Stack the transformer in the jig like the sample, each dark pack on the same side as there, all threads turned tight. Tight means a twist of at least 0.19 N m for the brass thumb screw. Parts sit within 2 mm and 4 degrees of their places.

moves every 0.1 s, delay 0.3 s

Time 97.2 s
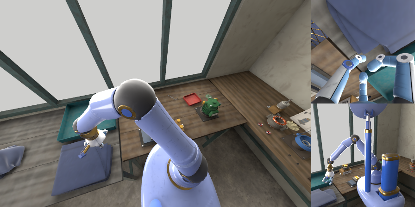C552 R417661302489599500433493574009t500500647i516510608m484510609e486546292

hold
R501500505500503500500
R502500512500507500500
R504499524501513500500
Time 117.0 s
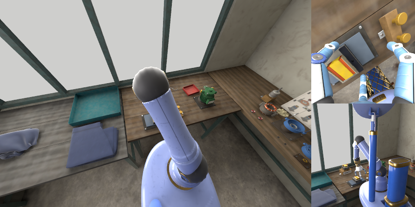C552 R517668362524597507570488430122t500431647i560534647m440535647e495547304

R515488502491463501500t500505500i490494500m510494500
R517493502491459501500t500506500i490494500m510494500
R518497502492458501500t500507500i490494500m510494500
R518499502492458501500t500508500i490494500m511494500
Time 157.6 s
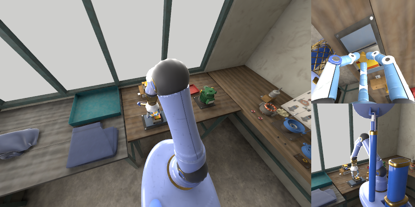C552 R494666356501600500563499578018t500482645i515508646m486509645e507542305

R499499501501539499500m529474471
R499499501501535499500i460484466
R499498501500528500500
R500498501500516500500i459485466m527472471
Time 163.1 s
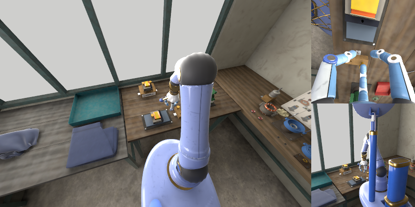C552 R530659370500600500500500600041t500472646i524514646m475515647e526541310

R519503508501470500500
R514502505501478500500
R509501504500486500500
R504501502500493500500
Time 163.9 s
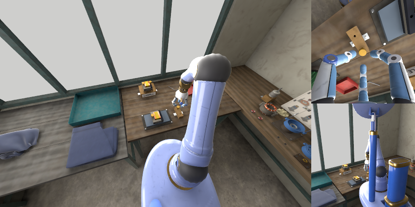C552 R546661377499600500426500567041t500472646i524514646m475515647e538544316

R501500500
R501501500
hold
hold
hold
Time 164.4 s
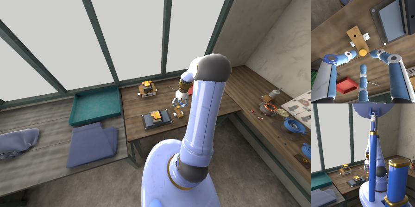C552 R546661377500600500426500567041t500472646i524514646m475515647e538544316

R500504500
R500508500
R500512500500500499500
R500513500
R500513500
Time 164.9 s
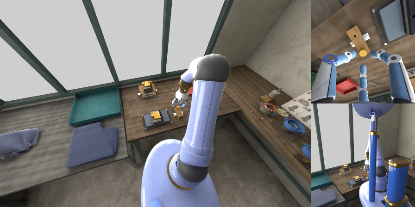C552 R546663377500600500426500567041t500472646i524514646m475515647e538545316

R501511500
R501507500
R500505500
hold
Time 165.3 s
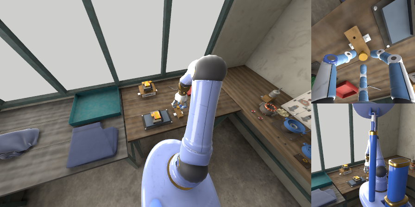C552 R546668377500600500426501567041t500472646i525514646m475515647e538547319

R500501500
Rt500503500i498499500m503498500
Rt500505500i496498500m505497500
hold
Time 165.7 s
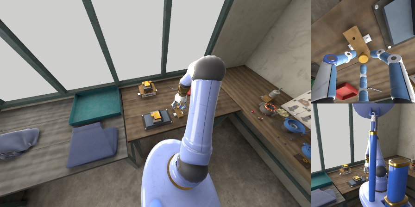C552 R546670377500600500426501567041t500472646i524514646m475515647e538548321

Rt500505500i496498500m505497499
Rt500505500i496498500m505497500
Rt500505500
Rt500505500i496498500m504497500
Rt500505500i496498500m502498500
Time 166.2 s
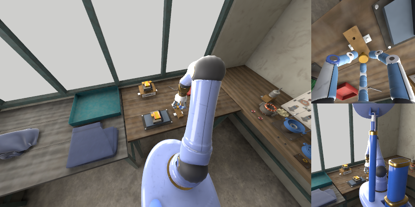C552 R546670377501600500426501567032t500477646i521512646m480512647e538548321

Rt500499500m500500499
Rt500504498i496497498m506496497
Rt500510495i489493494m514492493
Rt500513494i487492493m516491492
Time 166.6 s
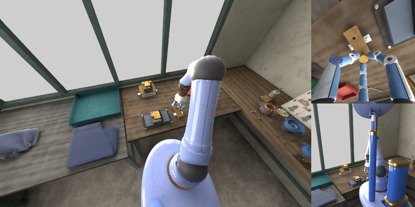C552 R546670377501600500426500567022t500482647i517510647m483510647e538548321

Ri487493493
R500497499
R500494499t500511495
R500490500
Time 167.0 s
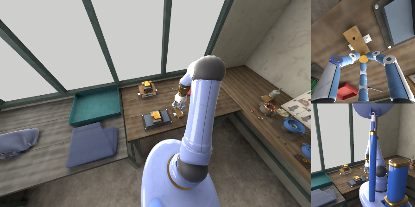C552 R546670377501600500426501567020t500483646i516509646m485509646e538548321

R500485500
R500480500
R500478500
R500480500
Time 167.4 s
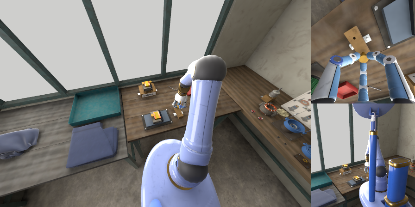C552 R546668376501600500426500567019t500483646i516509646m485509646e538547319

R500484500t500513494i485492492m516490491
R500490500t500514493i483491490m518489490
Rt500516492i481490489m520488488
hold
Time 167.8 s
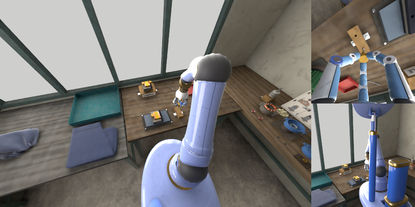C552 R546659377501600500426500567019t500483646i516509646m485509646e538544315

Rt500515492
R500500500500499500500
R498499499500496500500
R496498498500491500500
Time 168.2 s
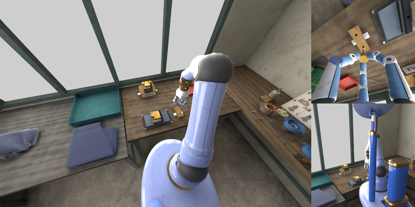C552 R546657377500600500426500567019t500484646i516509646m485509646e537543313

R492496496500484500500
R488494494500476500500
R483493492500468500500
R480492491500462500500
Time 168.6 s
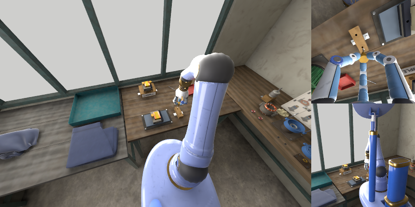C552 R545657376500600500420500560019t500484646i516509646m485509646e537542313

R479492490500458500500
R478493490500457500500
R478495489500457500500
R477495489500456500500
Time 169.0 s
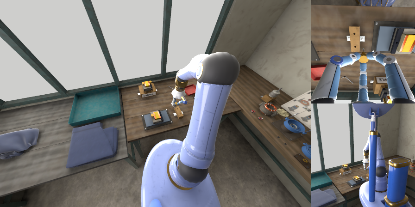C552 R537654373501600500401501515019t500484646i516509646m485509646e537540309

R477496490500456500500
R478497490500456500500
R478497490500457500500
R478497489500457500500
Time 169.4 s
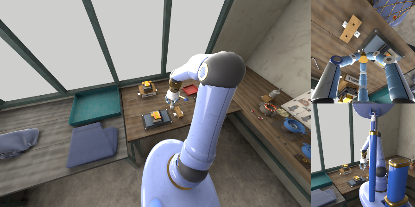C552 R527651368501600500412501452019t500484646i516509646m485509646e537538305

R479498490499457500500
R479500490499459500500
R482504492500466501500
R486507494500473501500
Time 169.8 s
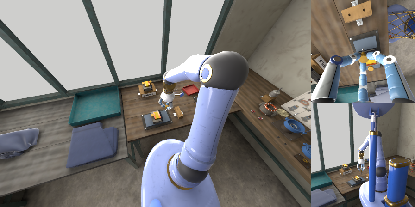C552 R518650364501600501459501409019t500484646i516509646m485509646e537537303

R491509496500481500500
R494510497500488500500
R497508498t500512494i484491491m517490490
R500506500t500510496i487493493m514491493
